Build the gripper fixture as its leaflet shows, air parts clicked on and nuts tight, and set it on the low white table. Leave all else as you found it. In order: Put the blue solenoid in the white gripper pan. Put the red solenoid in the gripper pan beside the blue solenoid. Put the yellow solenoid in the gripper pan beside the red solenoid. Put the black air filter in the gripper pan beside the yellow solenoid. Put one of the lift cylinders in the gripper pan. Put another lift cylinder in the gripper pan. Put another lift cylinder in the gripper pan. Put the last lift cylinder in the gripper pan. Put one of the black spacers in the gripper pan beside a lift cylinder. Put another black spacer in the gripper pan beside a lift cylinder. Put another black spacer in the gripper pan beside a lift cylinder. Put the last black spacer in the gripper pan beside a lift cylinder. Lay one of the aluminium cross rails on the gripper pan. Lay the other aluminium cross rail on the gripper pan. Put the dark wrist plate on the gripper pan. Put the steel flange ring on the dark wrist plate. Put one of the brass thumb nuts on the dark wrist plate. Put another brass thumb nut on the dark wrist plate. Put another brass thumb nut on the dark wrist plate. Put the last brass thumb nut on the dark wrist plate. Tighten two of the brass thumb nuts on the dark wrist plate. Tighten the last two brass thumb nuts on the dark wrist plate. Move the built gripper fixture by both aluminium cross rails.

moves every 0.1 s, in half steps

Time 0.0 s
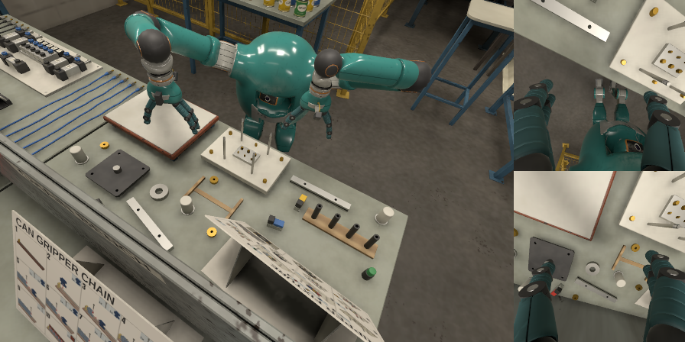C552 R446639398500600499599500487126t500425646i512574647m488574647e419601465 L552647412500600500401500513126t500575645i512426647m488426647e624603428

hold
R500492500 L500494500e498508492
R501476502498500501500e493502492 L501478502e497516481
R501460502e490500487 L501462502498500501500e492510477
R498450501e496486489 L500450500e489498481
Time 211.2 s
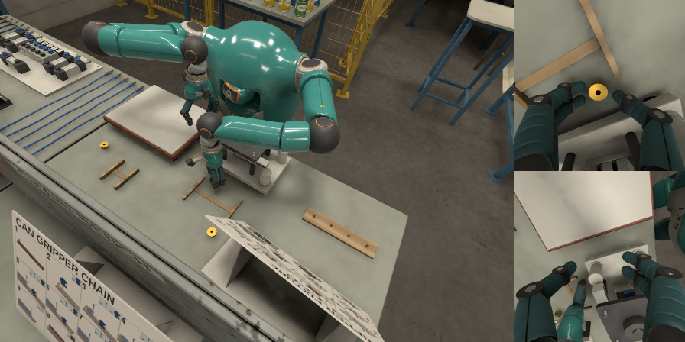C552 R464652424500600500572500569066t500458645i512541647m488541646e392602444 L476684385500600500453500588034t500525644i512474646m488474646e550616372

L500522500500500500500t500490498i500508499m500508499e496504500
L500512500t500503502i500498501m500499501
L500504500
hold
Lm500497501
Lt500502500
R498498501t500504500i500496500m500496500 Lt500496500i500504500m500503500
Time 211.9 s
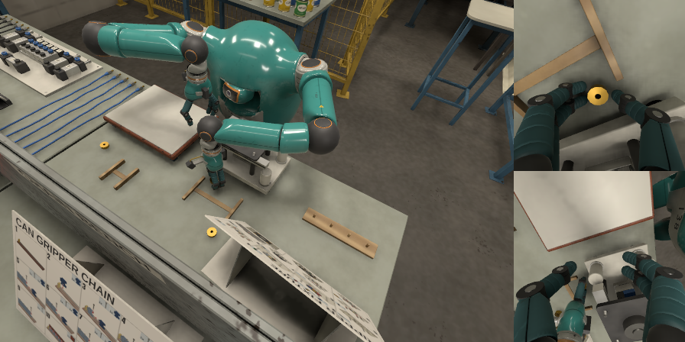C552 R464652424500600500572500569066t500458645i512541647m488541646e392602444 L476686385500600500453500588035t500526645i512474646m488475646e549617372

R488486500500504500500t500505500i500490500m500495500 Lt500488500i500511500m500511500
R473476497500512500500t500505500i500495500m500495500 L500504500i500512500m500512500
R438490495500526500500t500505500i500495500m500495500 L501504502t500495500i500505500m500504500
R405512493500538500500t500505500i500496500m500495500 Lt500494497i500502498m500504498
R386528492500546500500t500505500m500495500 Lt500487493i500507496m500509495
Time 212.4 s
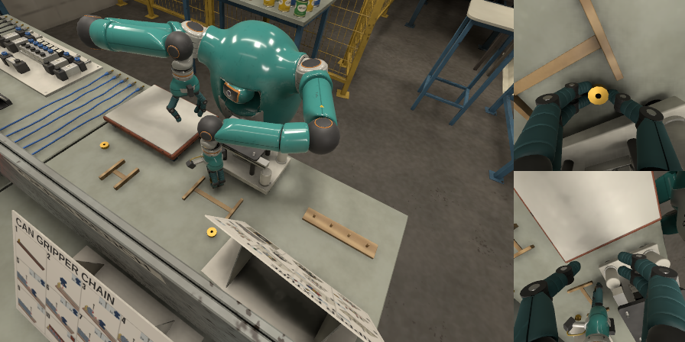C552 R451651423500600500584500555052t500465645i512534647m488534646e384603455 L476686385499600500453500588022t500519646i512481647m488480647e549617372

R379532492500550500500t500504500i500496500 Lt500482491i500512495m500514494
R379532492500550500500t500502500i500499500 Lt500484493
R379534492500550500500t500506499i500495499m500496499 L500500500t500484494i500513496m500515496
R381534491499548503500t500500501i500500499m500499500 L500486500
R379534492499550503500t500499500i500501500 L500468500
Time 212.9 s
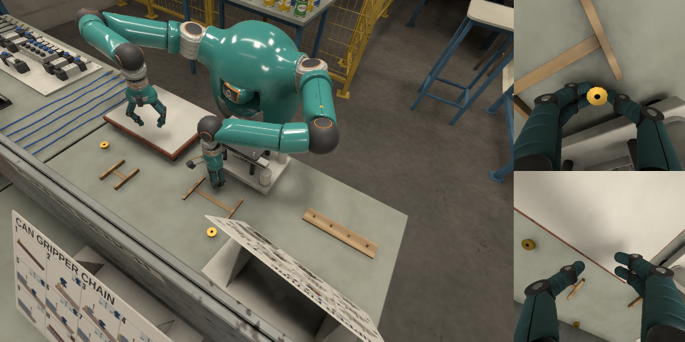C552 R417660420500600500599500510042t500471645i512529646m488530646e371608479 L476686385500600500453500588019t500517644i512482646m488481646e549616372

R381532491500550500500e487504560 L500446500t500484493m500515495
R381532491500548500500e492500548 L502428499
R388532491498546501500m500501500 L511410499
R395532492499544503500 L523398501
R412532494499538503500 L549400505501500497500
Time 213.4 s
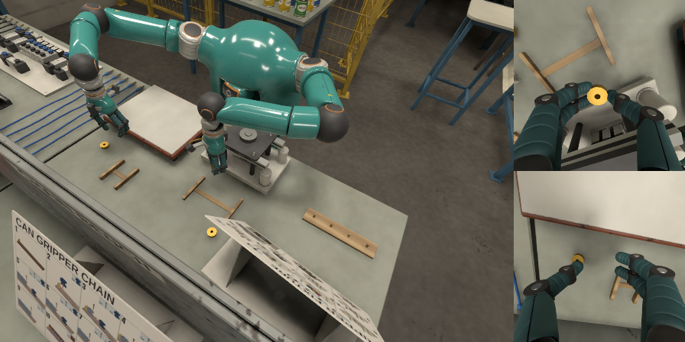C552 R385669418501600501594499465046t500468645i512531647m488531646e368610491 L479664385499600500453500588019t500518645i512482646m488481646e553606374

R428532494499530503500 L571406509
R454534496498522501500 L585426510
R473532497500516500500 L594444509
R487524498500508500500 L588462511
R497514499 L577478510e578486525
